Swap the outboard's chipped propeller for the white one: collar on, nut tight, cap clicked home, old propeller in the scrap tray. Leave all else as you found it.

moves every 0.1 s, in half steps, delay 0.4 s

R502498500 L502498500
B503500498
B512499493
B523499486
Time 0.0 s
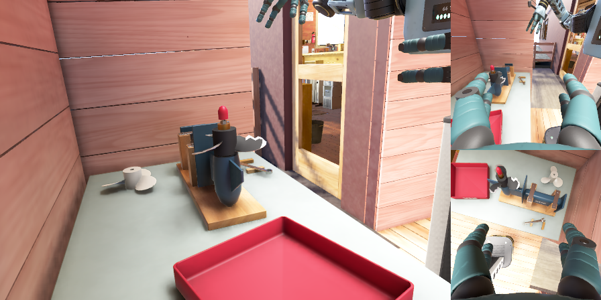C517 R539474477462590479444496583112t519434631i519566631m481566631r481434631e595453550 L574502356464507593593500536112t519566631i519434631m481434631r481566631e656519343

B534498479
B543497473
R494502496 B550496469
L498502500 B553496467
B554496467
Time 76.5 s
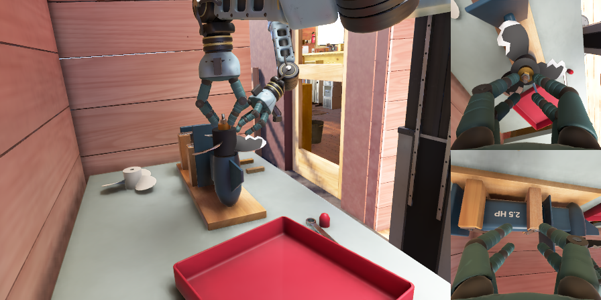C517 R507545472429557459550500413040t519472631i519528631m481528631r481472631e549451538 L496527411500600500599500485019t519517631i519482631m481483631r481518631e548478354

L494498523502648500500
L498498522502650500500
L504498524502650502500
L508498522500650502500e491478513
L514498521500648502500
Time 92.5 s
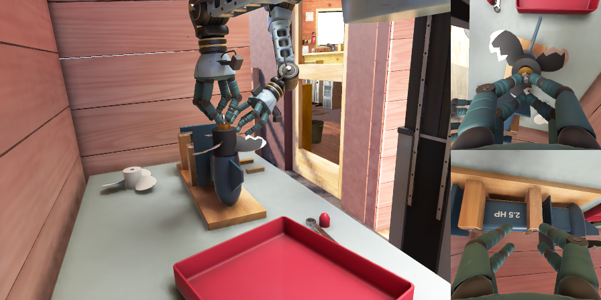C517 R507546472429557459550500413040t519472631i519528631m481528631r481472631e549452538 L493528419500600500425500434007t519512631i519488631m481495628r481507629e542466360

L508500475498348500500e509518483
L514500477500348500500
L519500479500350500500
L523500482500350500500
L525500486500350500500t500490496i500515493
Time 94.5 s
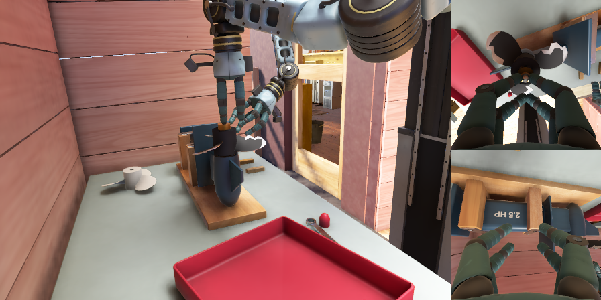C517 R507546472429557459550500413040t519472631i519528631m481528631r481472631e549452538 L502527416500600500494500600008t519511631i519487631m481495628r481507629e554487361

L503500482500602500500i500498500
L496500478502626500500t500502500m500495501r500504501
L492500476502640500500m500494502r500505502e479468461
L488498477502646500500t500501501m500494502r500505502
L486498479500648500500r500504501
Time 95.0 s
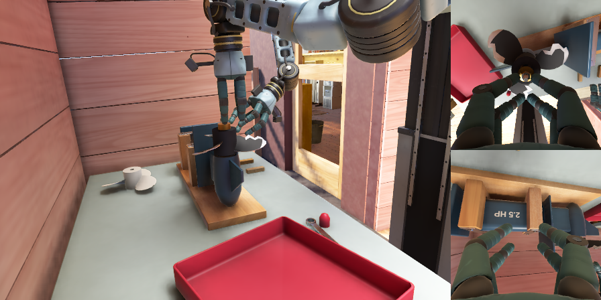C517 R507546472429557459550500413040t519472631i519528631m481528631r481472631e549452538 L502527415500600500502500600016t518515630i519483631m481491629r481510629e554488361

L483498485500648500500m500497500
L481498489500648500500m500498500
L478498496502648500500
L478498500502648500500
L478498506502650500500
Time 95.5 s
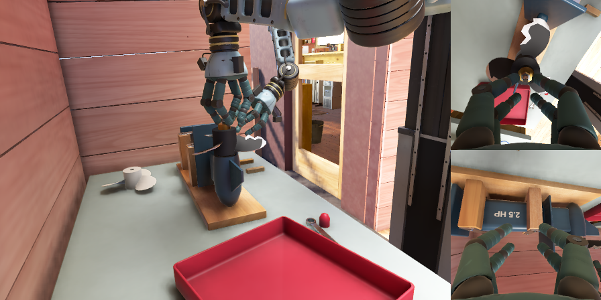C517 R507546472429557459550500413040t519472631i519528631m481528631r481472631e549452538 L500527411500600500584500554018t518517631i519483631m481485631r481516631e550482354

L481498509500650500500e481462513
L483498513500650502500e481464517
L487498517500648500500e483466521
L491498521502648500500e487472521
L496498522502648500500
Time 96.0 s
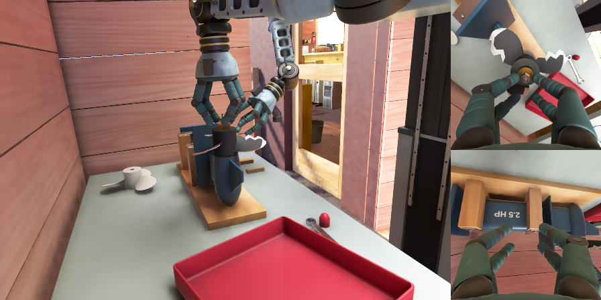C517 R507546472429557459550500413040t519472631i519528631m481528631r481472631e549452538 L495527411500600500590500455018t518517631i519483631m481483631r481517631e546475354

L502498522502650500500
L506500524500650502500
L512498521500650502500
L515498519500648502500
L519498517500648500500
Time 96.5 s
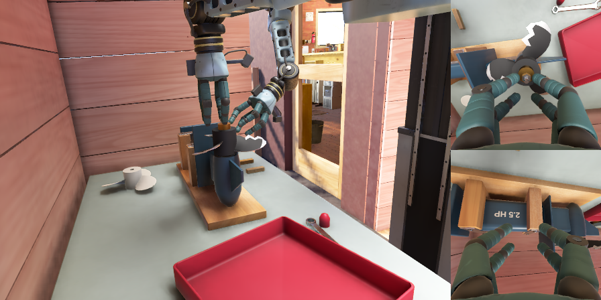C517 R507546472429557459550500413040t519472631i519528631m481528631r481472631e549452538 L492527415501600500507500400018t518517631i519483631m481483631r481517631e543469357

L523498512500648500500e494484500
L525498508500650500500e495484492
L526500502500650500500e497486486
L526500498500636500500t500494500i500505500m500504500r500496500e497490486
L522498494500614500500e499490484
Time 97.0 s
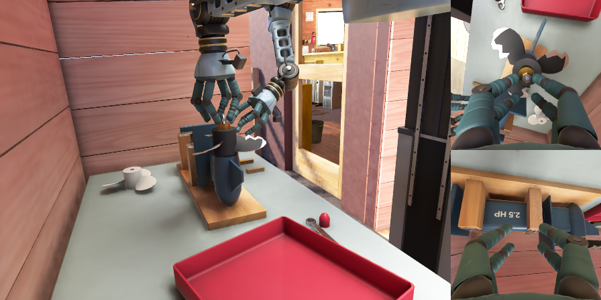C517 R507546472429557459550500413040t519472631i519528631m481528631r481472631e549452538 L494527420500600500418500443018t518517631i519483631m481483631r481517631e542467360

L516498493500582500500t500494499i500505500m500504500r500496500
L510498495t500500499i500505500m500504500r500496500
Lt500498499i500501500m500502500r500498500
Lt500494498i500506497m500505498r500495498
L504498498500502500500t500489496i500512494m500510495r500490495
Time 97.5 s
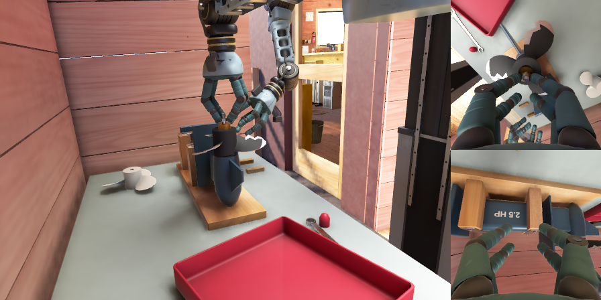C517 R507546472429557459550500413040t519472631i519528631m481528631r481472631e549452538 L498527420500600500405500532011t518513632i519486631m481486631r481514631e541464357

Lt500487495i500516493m500513494r500487494
hold
L504498500500496500500t500486494i500518491m500511494r500489494
L500498500500476500500t500482491i500525486m500518490r500482490
L496498502500450500500t500481490i500526485m500518489r500481489
